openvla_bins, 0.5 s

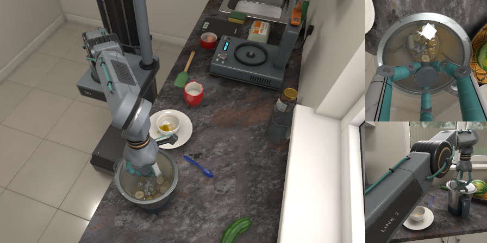R -107 144 763, 2 64 77, -20 75 -63, 22, tips 0 -18 143, 16 9 145, -17 10 145. Camera 916, 0 -58 -81

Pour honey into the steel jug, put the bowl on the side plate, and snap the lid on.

128 129 130 128 128 128 12 128 127 129 122 125 122 129 132 130
